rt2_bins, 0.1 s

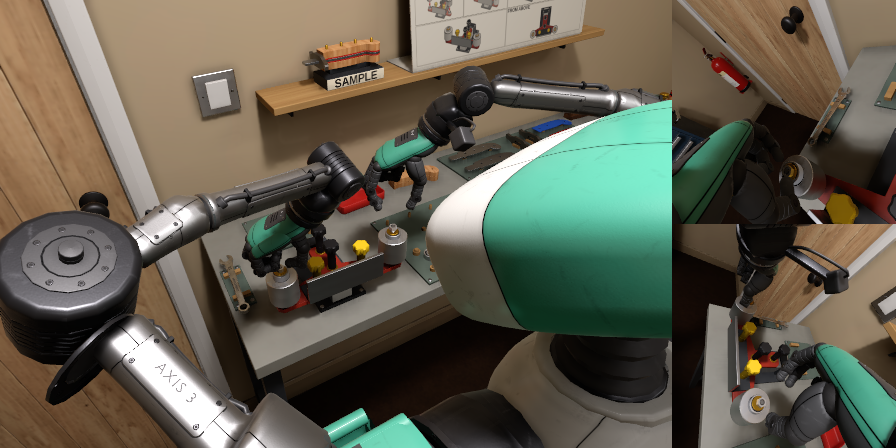R 473 -89 197, 1 0 -100, 59 81 0, 40, tips 15 19 124, 24 74 125, 6 74 126, -10 40 66, -21 39 59. L 475 134 142, 0 -1 -100, -49 -87 0, 10, tips 18 -29 106, 18 -65 108, 6 -43 74, -10 -40 66, -22 -40 59. Base. Camera -24 263 627, 71 -34 -62, -46 -88 -5

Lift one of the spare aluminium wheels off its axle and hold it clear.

0 128 128 128 128 128 128 148 128 128 128 128 128 128 128 128 128 128 128 128 128 128 128 128 128 133 128 128 117 228 128 128 128 128 128 128 128 128 128 128 128 128 128 128 128 128 128 128
